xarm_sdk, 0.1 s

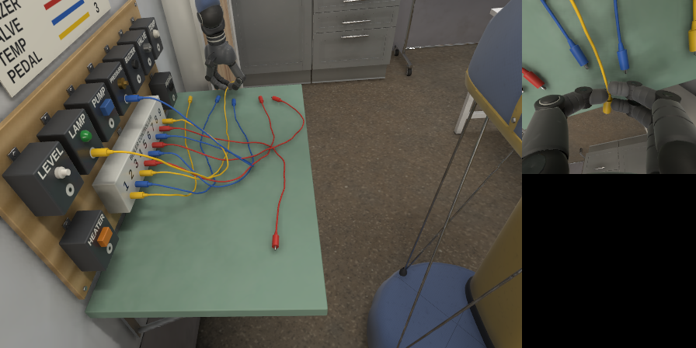R 753 -568 827, -4 -10 -99, 91 -41 0, 0, tips 0 -12 158, 15 7 157, -15 14 160. Base. Camera 534 523 1410, 10 -73 -67, -99 -4 -9
arm.set_servo_cartesian([752.6, -568.2, 827.1, -180.0, 6.1, 66.0])
arm.set_gripper_position(2)
arm.move_thumb(0.0, -12.4, 158.2)
arm.move_index(15.2, 7.3, 157.0)
arm.move_middle(-15.2, 13.7, 159.7)
base.move(0.0, 0.0, 0.0)

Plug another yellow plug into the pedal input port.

arm.set_servo_cartesian([753.0, -567.9, 837.0, -180.0, 6.1, 66.0])
arm.set_gripper_position(0)
arm.move_thumb(0.0, -2.1, 151.3)
arm.move_index(15.2, 4.2, 155.3)
arm.move_middle(-15.2, 2.9, 154.9)
base.move(0.1, 0.0, 0.0)
